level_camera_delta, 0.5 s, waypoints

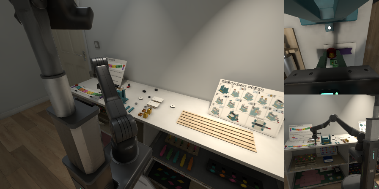R -371 626 1128, 0 100 0, -52 0 -86, 27. Base. Camera 654, 1 49 87, 100 -1 0

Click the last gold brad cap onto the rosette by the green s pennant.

R501473497500500500501 B500500500
